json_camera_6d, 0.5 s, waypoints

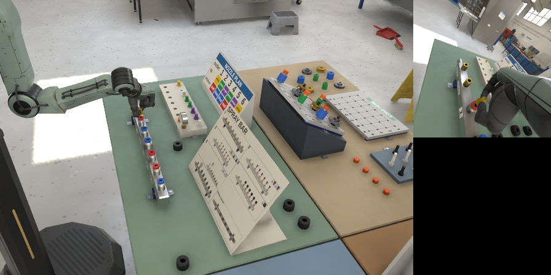R -258 -98 1498, -1 75 66, 35 -61 71, 1, tips 22 40 128, 25 67 130, 8 54 75, -14 52 67. Base. Camera 977, 3 -79 -61
{"arm": {"position": [-0.258, -0.098, 1.498], "rotation": [-0.938, -0.237, 0.251, 0.345, -0.612, 0.711], "gripper": 0.001, "thumb": [0.022, 0.040, 0.128], "index": [0.025, 0.067, 0.130], "middle": [0.008, 0.054, 0.075], "ring": [-0.014, 0.052, 0.067]}, "base": [0.000, 0.000, 0.000]}

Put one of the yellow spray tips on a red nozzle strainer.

{"arm": {"position": [-0.260, -0.084, 1.509], "rotation": [-0.938, -0.237, 0.253, 0.346, -0.612, 0.711], "gripper": 0.000, "thumb": [0.022, 0.047, 0.126], "index": [0.026, 0.061, 0.127], "middle": [0.008, 0.054, 0.076], "ring": [-0.014, 0.052, 0.067]}, "base": [-0.001, 0.000, 0.000]}
